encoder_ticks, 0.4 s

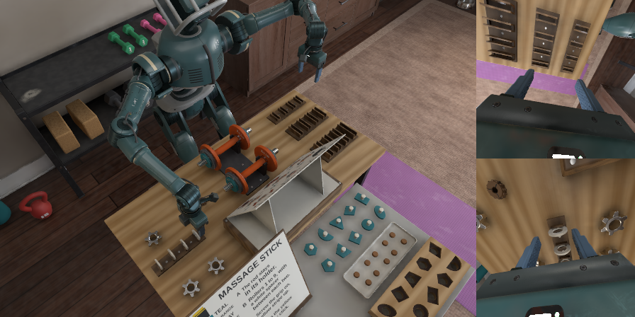R joints 102 50 -123 65 -73 73 101, 542 -424 86, -1 -1 -100, 100 -1 -1, 60. L joints 119 70 -104 112 105 -99 -48, 391 332 250, 0 0 -100, -100 0 0, 80. Torso joints 352. Base. Camera 1083 -670 1216, -46 39 -79, 67 74 -3
3207,2618,651,2792,1219,2879,3195,60,3406,2848,869,3324,3238,916,1498,80,352,0,0,2048

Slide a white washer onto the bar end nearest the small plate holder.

3179,2616,652,2784,1217,2854,3191,60,3405,2844,871,3326,3239,918,1504,80,352,0,-1,2048
